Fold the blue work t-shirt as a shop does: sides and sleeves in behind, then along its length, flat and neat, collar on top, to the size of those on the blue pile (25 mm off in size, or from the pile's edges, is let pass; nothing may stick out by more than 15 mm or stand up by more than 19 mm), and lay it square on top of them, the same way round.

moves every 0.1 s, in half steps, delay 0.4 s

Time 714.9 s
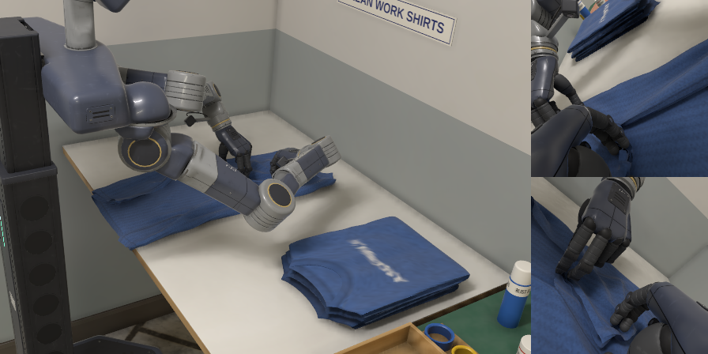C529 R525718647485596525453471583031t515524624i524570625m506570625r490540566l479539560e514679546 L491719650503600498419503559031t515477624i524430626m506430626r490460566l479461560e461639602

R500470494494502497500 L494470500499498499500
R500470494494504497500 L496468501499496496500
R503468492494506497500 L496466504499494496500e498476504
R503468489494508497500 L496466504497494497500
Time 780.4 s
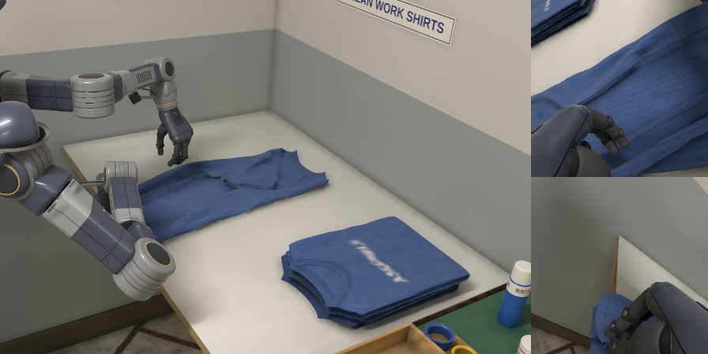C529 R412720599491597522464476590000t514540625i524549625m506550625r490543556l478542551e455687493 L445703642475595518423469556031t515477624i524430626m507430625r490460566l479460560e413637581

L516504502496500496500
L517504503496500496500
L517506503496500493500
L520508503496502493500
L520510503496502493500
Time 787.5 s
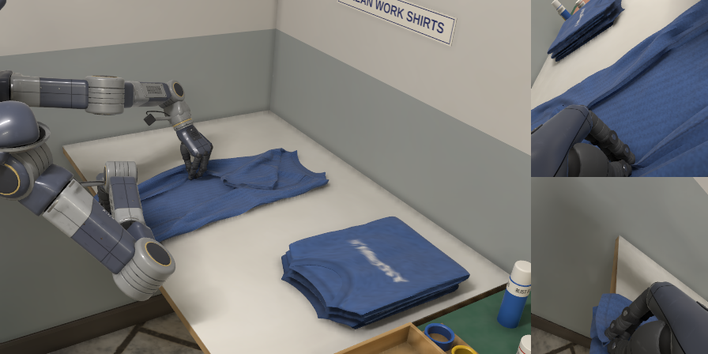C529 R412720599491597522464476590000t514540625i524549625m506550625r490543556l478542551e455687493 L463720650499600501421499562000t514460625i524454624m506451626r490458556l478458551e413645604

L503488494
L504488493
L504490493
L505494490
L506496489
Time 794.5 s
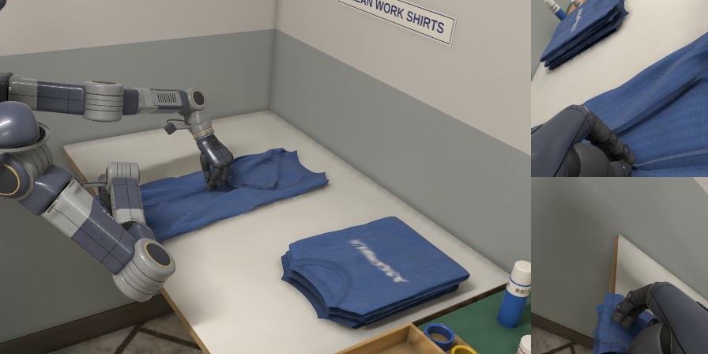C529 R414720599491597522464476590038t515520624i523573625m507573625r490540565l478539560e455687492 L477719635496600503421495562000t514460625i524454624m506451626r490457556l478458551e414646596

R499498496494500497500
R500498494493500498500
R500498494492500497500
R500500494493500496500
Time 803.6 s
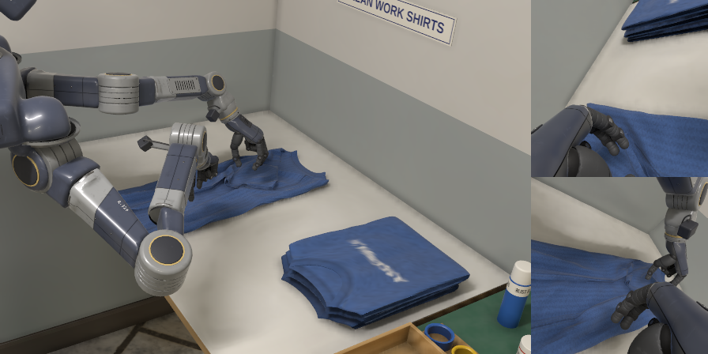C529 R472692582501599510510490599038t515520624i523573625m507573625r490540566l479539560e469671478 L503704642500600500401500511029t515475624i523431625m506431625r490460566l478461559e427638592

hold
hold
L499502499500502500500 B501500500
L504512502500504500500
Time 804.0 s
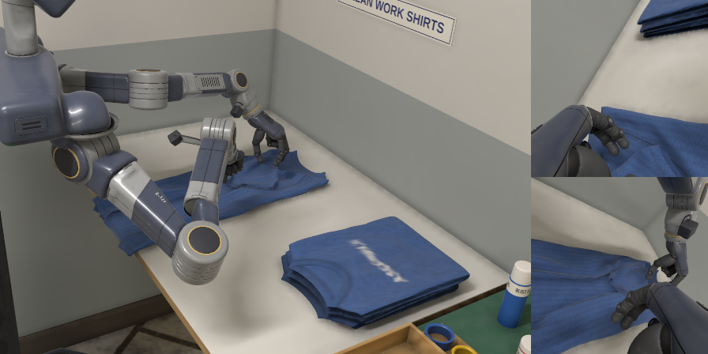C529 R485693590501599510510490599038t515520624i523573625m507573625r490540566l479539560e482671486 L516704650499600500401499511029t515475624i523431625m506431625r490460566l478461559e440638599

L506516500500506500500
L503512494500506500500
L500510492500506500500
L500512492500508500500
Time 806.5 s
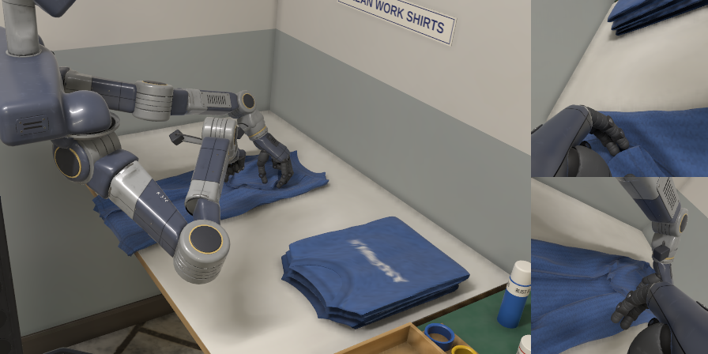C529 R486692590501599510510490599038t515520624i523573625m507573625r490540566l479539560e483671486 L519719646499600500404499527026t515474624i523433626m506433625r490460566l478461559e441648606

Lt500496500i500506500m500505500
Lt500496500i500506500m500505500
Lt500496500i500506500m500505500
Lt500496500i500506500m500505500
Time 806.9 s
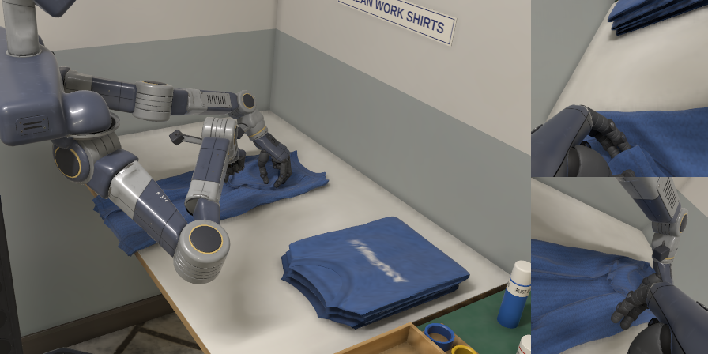C529 R486692590501599510510490599038t515520624i523573625m507573625r490540566l479539560e483671486 L519719646499600500404499527015t515470624i524439626m506439625r490460566l478461559e441648606

Lt500496500i500506499m500505500
Lt500495500i500507498m500505500
Lt500495500m500506500
Lt500494499m500506499
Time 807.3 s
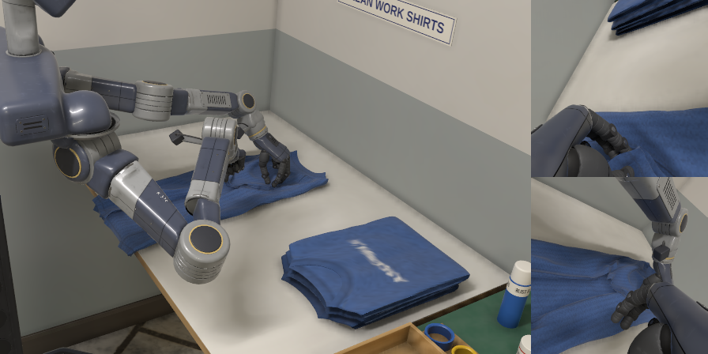C529 R486692590501599510510490599038t515520624i523573625m507573625r490540566l479539560e483671486 L519719646499600500404499527005t515465624i524446626m506445625r490460566l478461559e441648606

Lt500492499
Lt501488497i498504499m499506497
Lt503474490i496510496m498512493r500500497l501500498
Lt505461480i493518492m497519488
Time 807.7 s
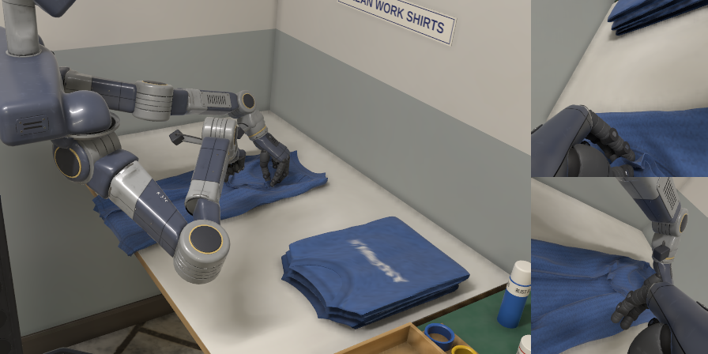C529 R486692590501599510510490599038t515520624i523573625m507573625r490540566l479539560e483671486 L519719646499600500404499527000t515464625i525451625m507449627r490460566l478461559e441648606

Lt506459477i493519490m497521486r500500497l501499497
Lt506459477r500500497
Lm497521486r500500497l501500498
Lr500500497l500500498
Lr500500497l500500498
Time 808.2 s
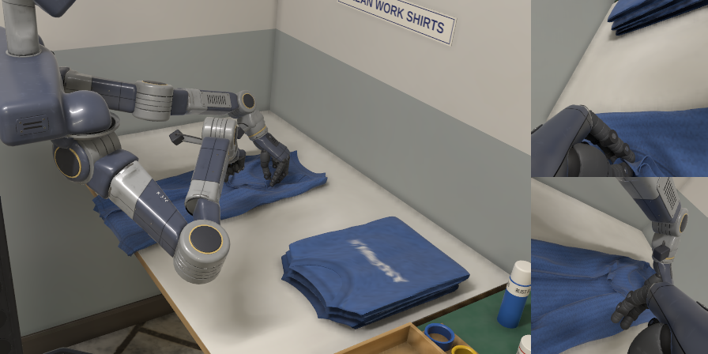C529 R486692590501599510510490599038t515520624i523573625m507573625r490540566l479539560e483671486 L519719646499600500404499527000t514462625i524452625m507450626r490460564l479461558e441648606

Ll500500498
Lr500499497l500499498
Ll500499498
Ll500499498
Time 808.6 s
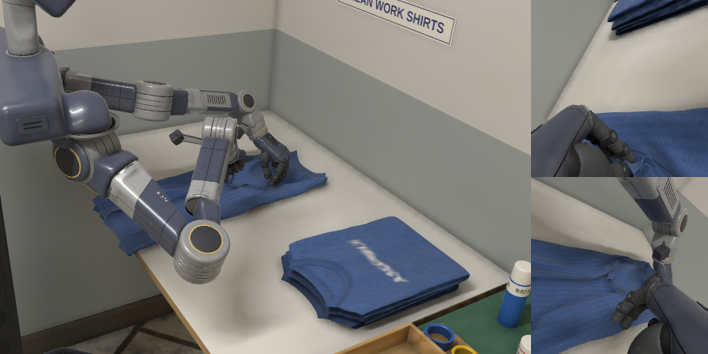C529 R486692590501599510510490599038t515520624i523573625m507573625r490540566l479539560e483671486 L519719646499600500404499527000t514461625i524452625m506450626r490460560l479460555e441648606

Lr500499499
hold
Lr500499499
Lr499499499
L497496500
L500492500r499499499e500492506
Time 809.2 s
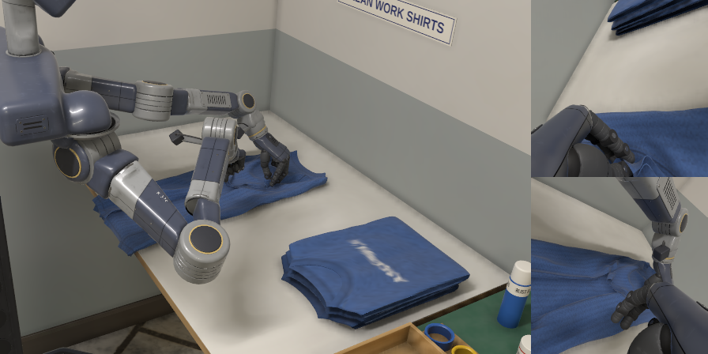C529 R486692590501599510510490599038t515520624i523573625m507573625r490540566l479539560e483671486 L519719646499600500404499527000t514461625i524452625m506450626r490458556l478459551e441648606

L501488499
L501486499500500497500
L503488497r500499500
L504490496
L506492497
L507494496
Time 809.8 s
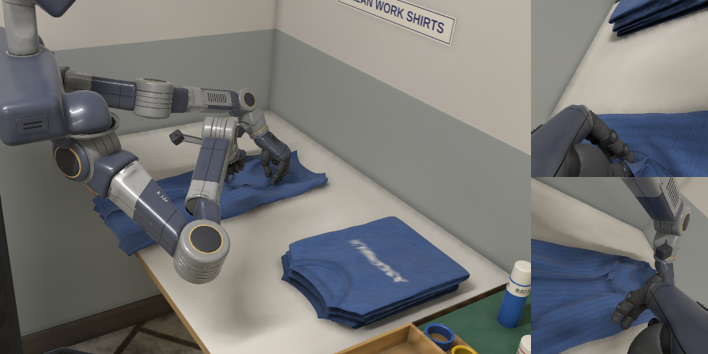C529 R486692590501599510510490599038t515520624i523573625m507573625r490540566l479539560e483671486 L520718646499600500404499527000t514461625i524452625m506450626r489458556l478459551e441646607

L507494496500498500500
L507496496
L507496496
L506498497
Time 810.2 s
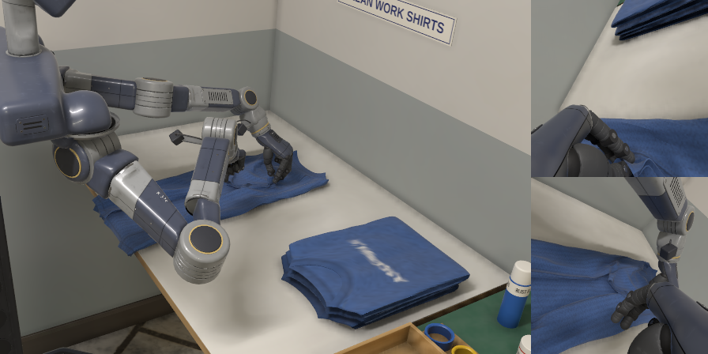C529 R486692590501599510510490599038t515520624i523573625m507573625r490540566l479539560e483671486 L522716646500600500404500527000t514461625i524452625m506450626r490457556l478459551e441646607

hold
hold
hold
hold
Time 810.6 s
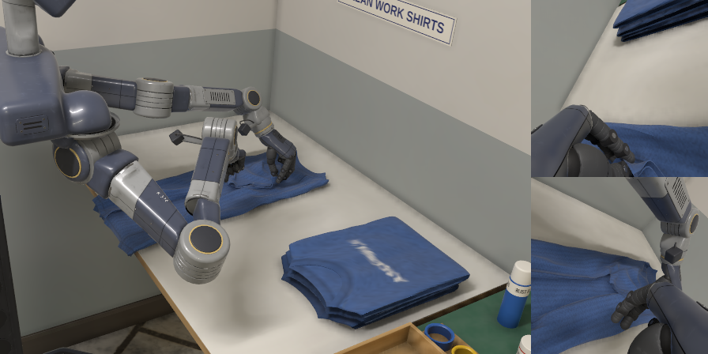C529 R486692590501599510510490599038t515520624i523573625m507573625r490540566l479539560e483671486 L524715645500600500404500527000t514461625i524452625m506450626r490457556l478459551e441646608

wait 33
L501498499500498500500
L504498496
L506498495501500501500
L509500495500500503500
L509500495500500503500
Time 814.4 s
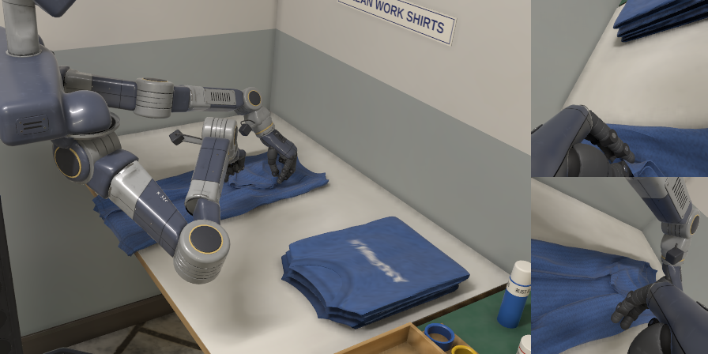C529 R486692590501599510510490599038t515520624i523573625m507573625r490540566l479539560e483671486 L524715644500600500404500526000t514461625i524452625m506450626r490457556l478459551e441647608

L507500496501500504500
L506500495501500504500
L504500496501500504500
L503502497501498504500
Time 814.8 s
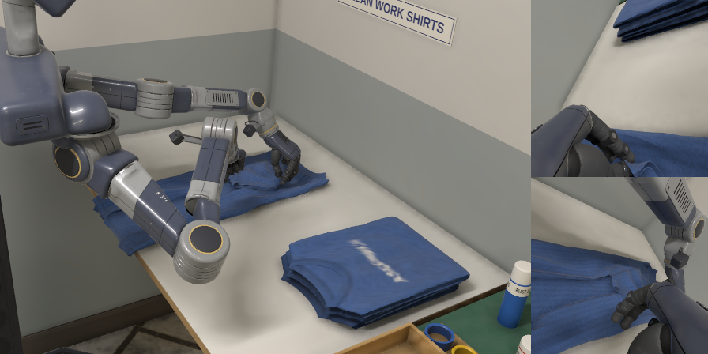C529 R486692590501599510510490599038t515520624i523573625m507573625r490540566l479539560e483671486 L527716643498600500403498526000t514461625i524452625m506450626r490457556l478459551e441648609

L502502496501498504500
L500502497501498504500
L500502497
L499504499501500501500
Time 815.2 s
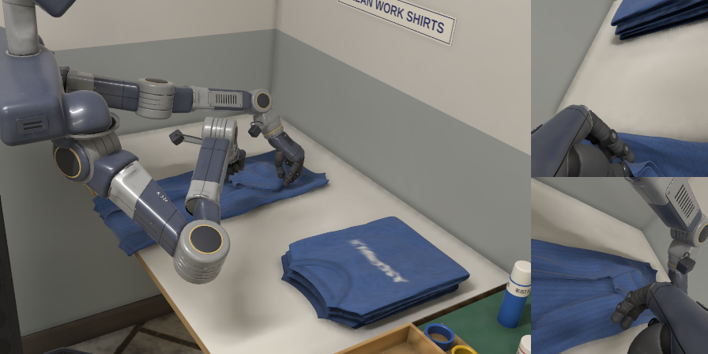C529 R486692590501599510510490599038t515520624i523573625m507573625r490540566l479539560e483671486 L529716642495600501404494526000t514461625i524452625m506450626r490457556l478459551e441649613

L497502500503500503500
hold
hold
hold
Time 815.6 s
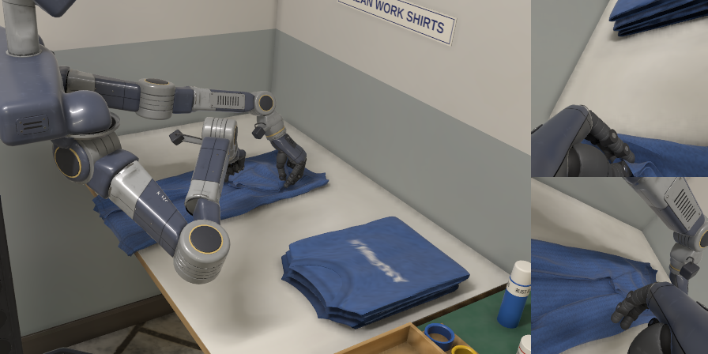C529 R486692590501599510510490599038t515520624i523573625m507573625r490540566l479539560e483671486 L529717642492600502403491525000t514461625i524452625m506450626r490457556l478459551e441650616

hold
L496498498
hold
hold
L494498500
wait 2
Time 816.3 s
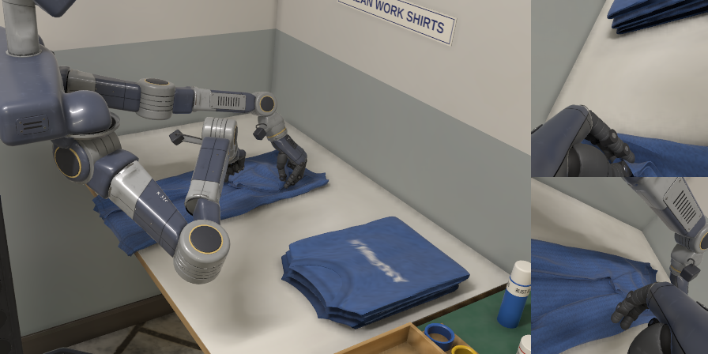C529 R486692590501599510510490599038t515520624i523573625m507573625r490540566l479539560e483671486 L529717642490599503404490525000t514461625i524452625m506450626r490457556l478459551e441651617

Lt506461479i494517491m497520487
Lt504476488i497507496m499509493r500501502l500500501
L497500500t502500497i501489501m500491498r500501503l501502506
Lt501514500i501480502m499484499r500501506l501502505
Lt501517501i501482501m499481500r500501505l500501503
Lt500516501i499486499l500500502
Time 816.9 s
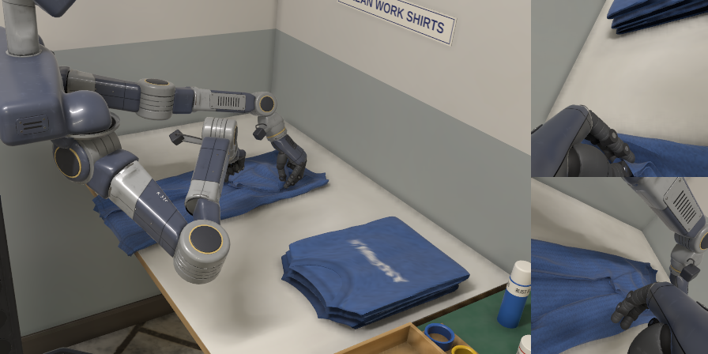C529 R486692590501599510510490599038t515520624i523573625m507573625r490540566l479539560e483671486 L529717642490599503404490525000t514461625i524452625m507450626r490457556l478459551e441651617

Lt500506500i499495499m500494500r500500502
Li499499499m500499500r500500502
Lm500501500r500500502l500500502
Li500501500
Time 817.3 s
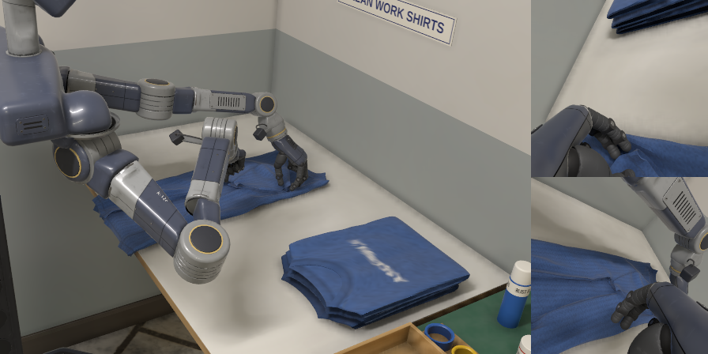C529 R486692590501599510510490599038t515520624i523573625m507573625r490540566l479539560e483671486 L529718642490599503404490524024t515473624i525434626m506433625r490459562l478460556e441651617

L496498501499500499500m500501500r500500501
L497498500496500493500r500501501l501500501
L499498499496500487500
L500498497496500487500r500501501
L501498499496500487500
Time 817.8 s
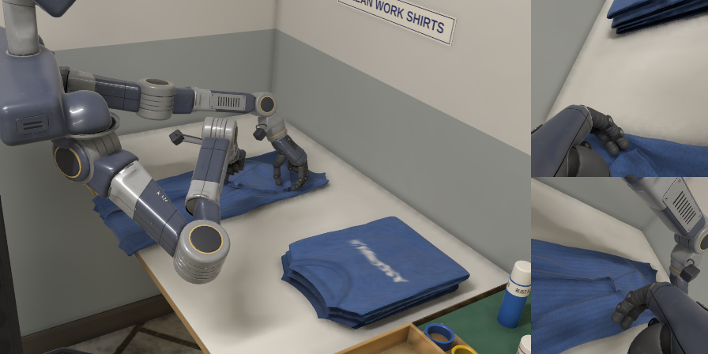C529 R486692590501599510510490599038t515520624i523573625m507573625r490540566l479539560e483671486 L529718642490599503404490525030t515476624i523431625m506430625r490459565l478461559e441651617

L501498499496500487500
L501496499498500486500
L500496500498500486500
L500496500496500487500e499490496
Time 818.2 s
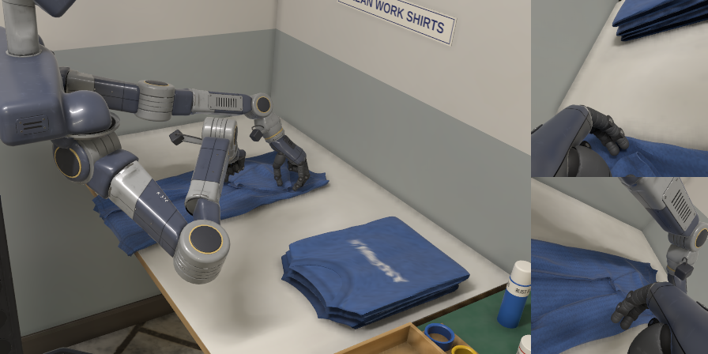C529 R485692590501599510510490599038t515520624i523573625m507573625r490540566l479539560e483671486 L530718641499600500403499525029t515476624i524431625m506431625r490460566l479461559e441650613

L501496499496500487500
L500496500496500487500
L497498500496500487500
L500498500496500487500
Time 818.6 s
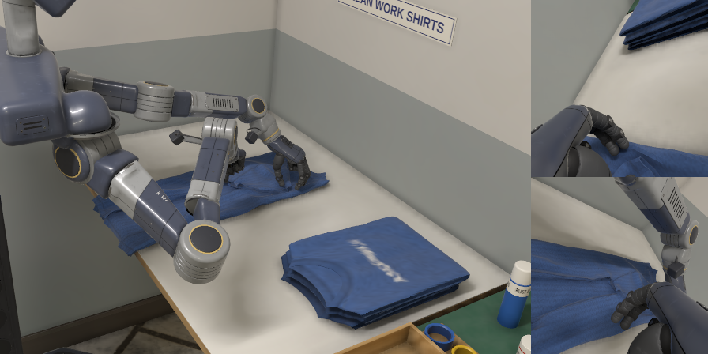C529 R486692590501599510510490599038t515520624i523573625m507573625r490540566l479539560e483671486 L532718641509600498403509525029t515476624i524431625m506431625r490460566l479461560e441650610

L510498496499500490500
L519498493499498493500
L520498495
L514492498
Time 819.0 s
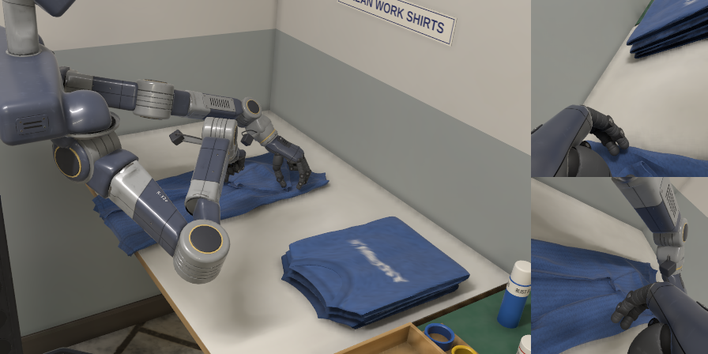C529 R486692590501599510510490599038t515520624i523573625m507573625r490540566l479539560e482671486 L533717641518598495405519524029t515476624i524431625m506431625r490460566l479461560e441648608

L508482500500498500500
L506472500500496500500
L501464499500496503500
L499464499501496504500
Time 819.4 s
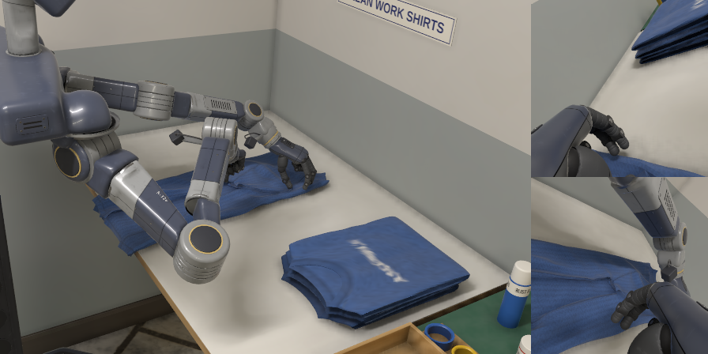C529 R486692590501599510510490599038t515520624i523573625m507573625r490540566l479539560e482671486 L537717640522597495406523523029t515476624i524431625m506431625r490460566l479461560e441649610

L496470501
L496474504
L494476505500498500500
L491478505
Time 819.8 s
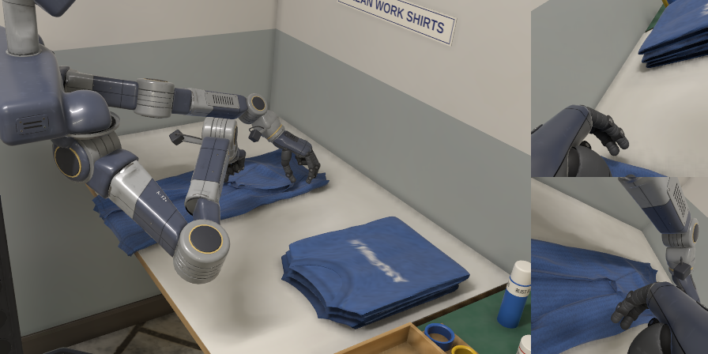C529 R485692590501599510510490599038t515520624i523573625m507573625r490540566l479539560e482671486 L539711640521598495405522521029t515476624i524431625m506431625r490460566l479461560e441648610

L489476505500498503500
Re501502501 L488474508e500480500
L486476511500498500500
L484478515500498500500
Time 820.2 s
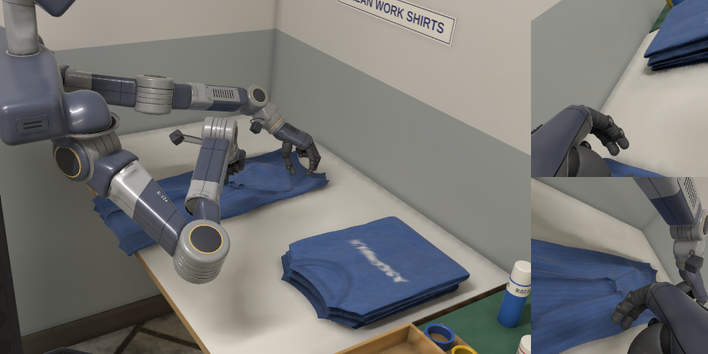C529 R486692590501599510510490599038t515520624i523573625m507573625r490540566l479539560e482671486 L538706640520598496404521520029t515476624i524431625m506431625r490460566l479461560e441645608

L481478515
L478476518501498501500
L475478520
L474478522500498503500
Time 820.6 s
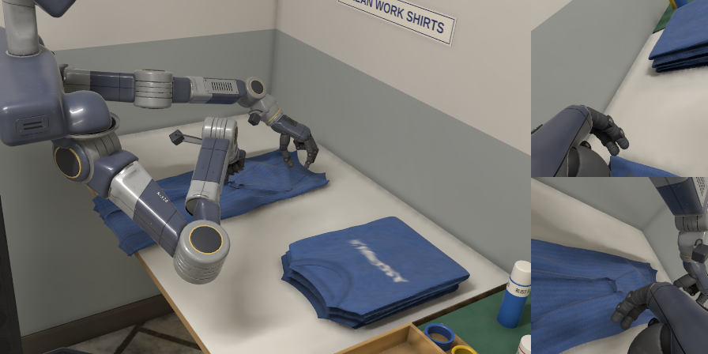C529 R486692590501599510510490599038t515520624i523573625m507573625r490540566l479539560e483671486 L536701642519598496404520518029t515476624i524431625m506431625r490460566l479461560e441640607

L472478523
L470480526
L467482529500498500500e498482504
L465482530e498480507
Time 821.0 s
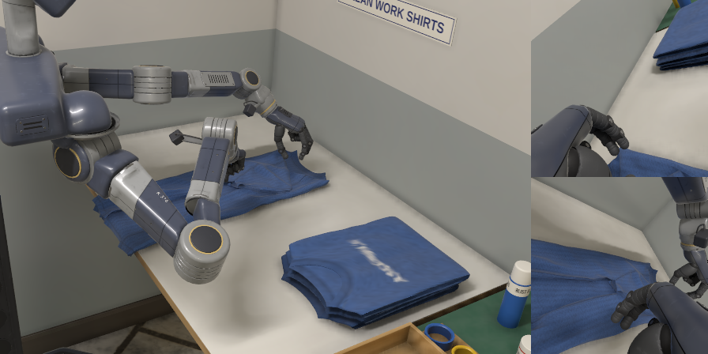C529 R485692590501599510510490599038t515520624i523573625m507573625r490540566l479539560e483671486 L532696646519598497403519517029t515476624i524431625m506431625r490460566l479461560e441637605

L462484533500498503500e497486506
L461484534500498503500e500488511
L458486534e498486510
L456488535500498500500e498488510
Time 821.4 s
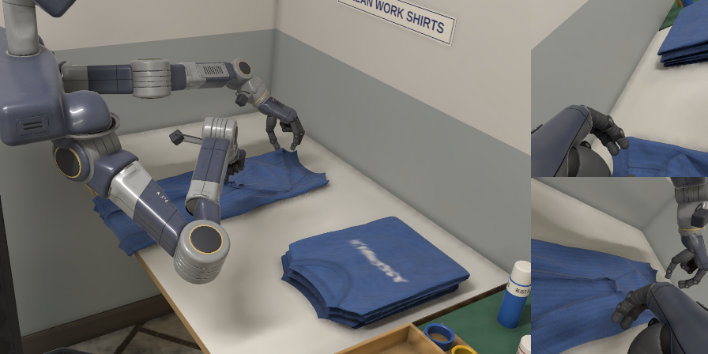C529 R486692590501599510510490599038t515520624i523573625m507573625r490540566l479539560e483671486 L525692652518598497403518516029t515476624i524431625m506431625r490460566l479461560e441633605

L455488537500498503500e498488513
L455488537500498503500
L454488538
L451492538500498500500
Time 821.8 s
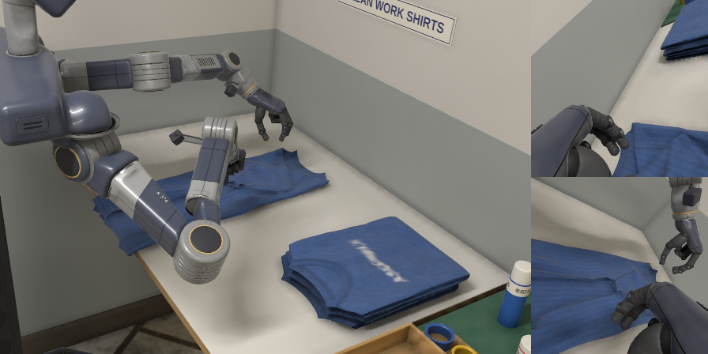C529 R486692590501599510510490599038t515520624i523573625m507573625r490540566l479539560e483671486 L517689659517599498403517515029t515476624i524431625m506431625r490460566l479461560e440630606

L451494538
L454494538500498503500e498488524
L454494538
L454494535
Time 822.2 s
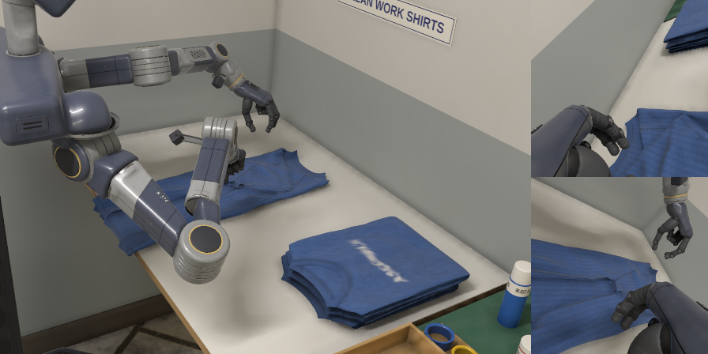C529 R486692590501599510510490599038t515520624i523573625m507573625r490540566l479539560e483671486 L507687667516599498402516513029t515476624i524431625m506431625r490460566l479461560e440627608

L452496534500498500500
L455496534
L457498533
L459498530500500503500e496494525
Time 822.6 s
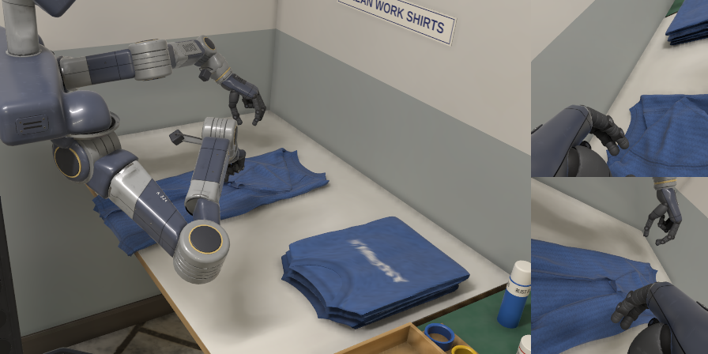C529 R486692590501599510510490599038t515520624i523573625m507573625r490540566l479539560e482671486 L497686675515599498402515512029t515476624i524431625m506431625r490460566l479461560e439624612

L462498527500498503500
L470498523
L481498512
hold
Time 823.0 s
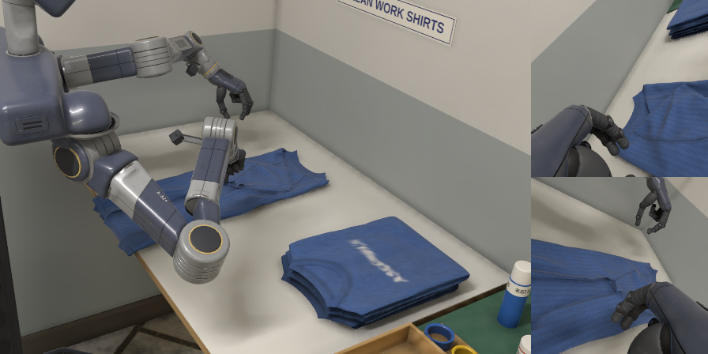C529 R485692590501599510510490599038t515520624i523573625m507573625r490540566l479539560e482671486 L488686682515599499402515511029t515476624i524431625m506431625r490460566l479461560e439624617

hold
hold
hold
L499500501
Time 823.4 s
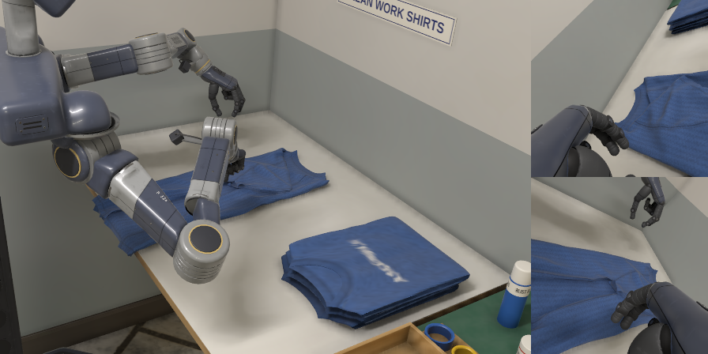C529 R485692590501599510510490599038t515520624i523573625m507573625r490540566l479539560e483671486 L483685686514599499402514510029t515476624i524431625m506431625r490460566l479461560e438623620

hold
L499500501
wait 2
R504500507497500500500t500501500i500498500m500498500 L496500496501502501500t500501500i500499500m500499500
R510502513494498500500t500504500 L493502490501506504500
R514504517494498500500t501515497i499492499m499493498r500500498l500500498 L493504487501508507500
R516504520494496500500t500503500i500498500m500498500r500500501l501500500 L493504487501508507500
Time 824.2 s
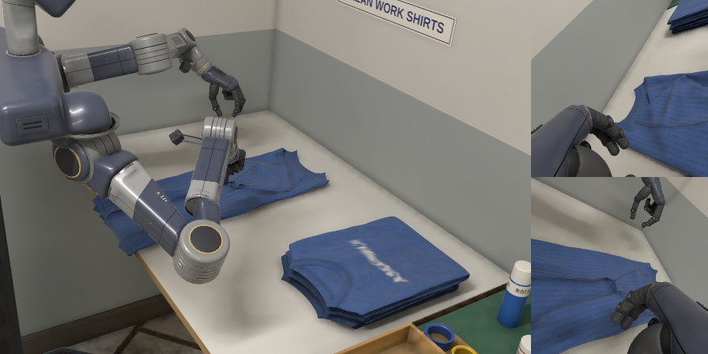C529 R485692590501599510510490599038t515520624i523573625m507573625r490540566l479539560e483671486 L483685686514599499402514510029t515476624i524431625m506431625r490460566l479461560e438623620

R518506522494496500500t501512497i500492498m500493498r500500499l500500498 L492506486503508509500
R516506523492498500500t499494501i501502500m500502501r500500501l500500501 L492508486503508509500
R518508525492498500500 L491510484503510509500
R519510526492496500500t499492502r500500501 L491512484503510509500
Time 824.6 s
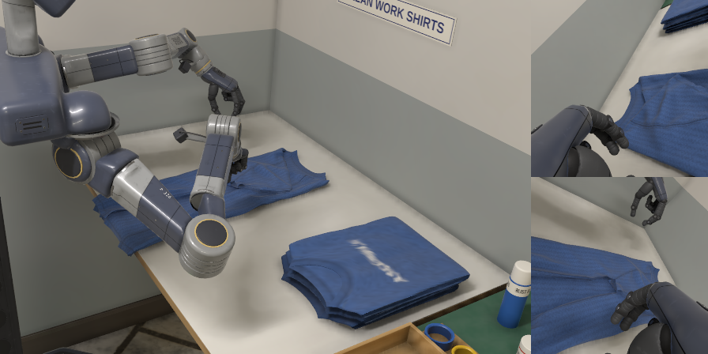C529 R488693593501600507509493599031t515525624i523571625m506571625r490540565l478539559e485669490 L483686685511599499402511514031t515477624i524431625m506430625r490460566l479461560e439624619

R520512528492496500500 L492516483504510510500
R520512528492496500500e519482537 L492518483504512510500
R520514528489496500500 L493518481502512511500
R520514528489496500500 L493520481502512511500
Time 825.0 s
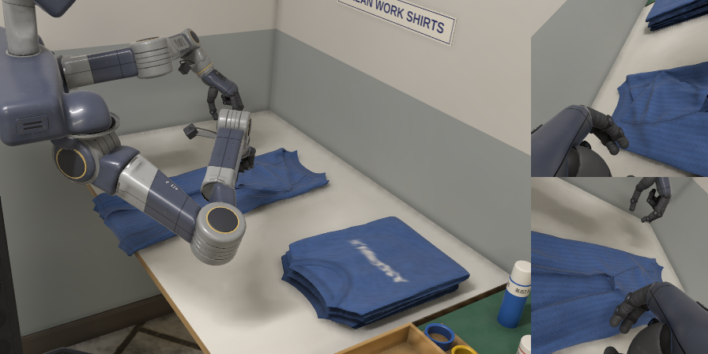C529 R492695598500600501507499600026t515527623i524568625m506569625r490540565l478539559e490666497 L481688682504600500402504520031t515477624i524430625m506430625r490460566l479461560e439625617

R520516528490496501500 L493524481504512513500e503512494
R520518528492494500500 L493524481504512510500
R522518529490494498500 L495524483504512510500
R522518529490494498500 L495526483504512513500
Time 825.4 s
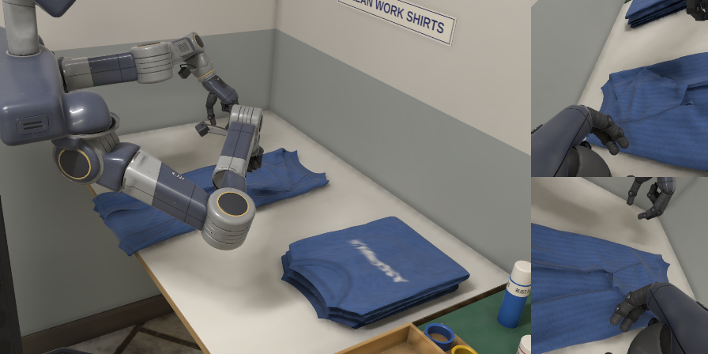C529 R497698603500600494504506600032t515523624i524570625m506570625r490540566l478539560e494663505 L480692678497600503404496529031t515477624i524430625m506430625r490460566l479461560e440628615

R520520530493494498500 L495526483504512513500
R520522530493494498500 L498526483504510510500
R520522530493494498500 L498528483504508510500
R518522527493494498500 L498532483504508510500
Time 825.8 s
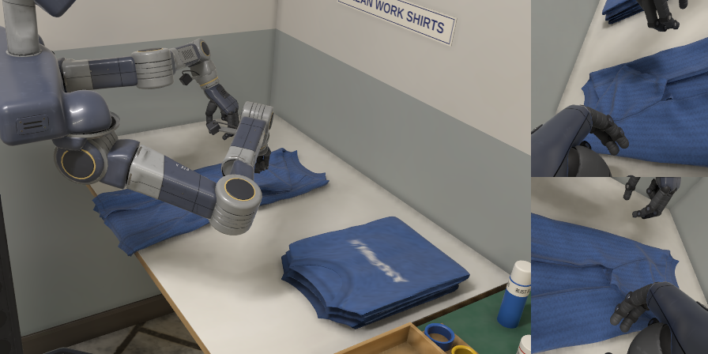C529 R502702609500599486500514599032t515523624i524570625m506570625r490540566l478539560e496661515 L479697674488599506408487537031t515477624i524430625m506430625r490460566l479461560e440630613

R513524523494494500500 L499534482505508509500
R511524517494494500500 L499534484504506507500e500518492
R507524510496496498500e499498525 L499534490503504506500e503516500
R501524504496496498500 L500532494503504506500
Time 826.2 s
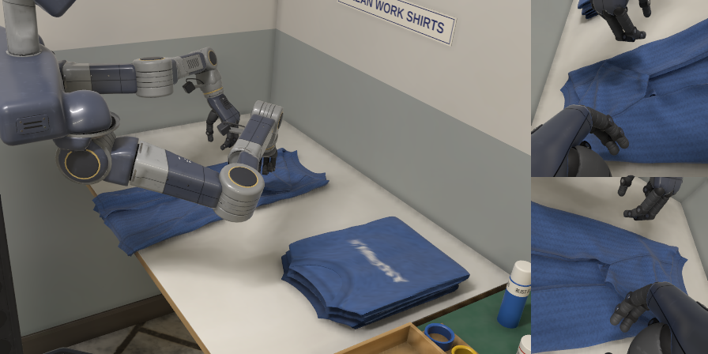C529 R507707616501598480495520598032t515523624i524570625m506570625r490540566l478539560e496660525 L478704671480597510413478544031t515477624i524430625m506430625r490460566l479461560e441635610

R497522503496498498500 L499528496
R496524501 L499526499
R499522501499500499500 L497524500
R500520500 L497520500
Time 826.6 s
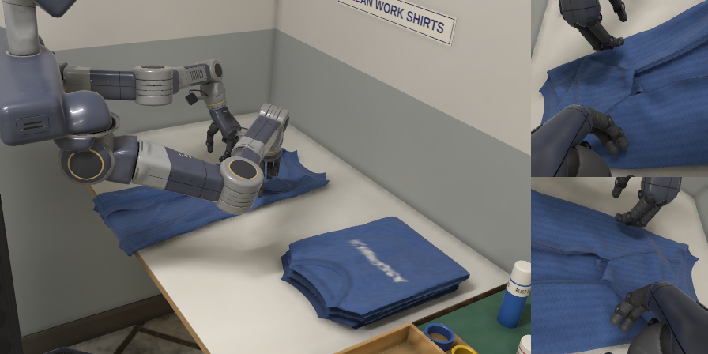C529 R510712620502597475491525596032t515523624i524570625m506570625r490540566l478539560e496660533 L478711668475596514416471547031t515477624i524430625m506430625r490460566l479461560e441639608

hold
L497502500
hold
R499500499
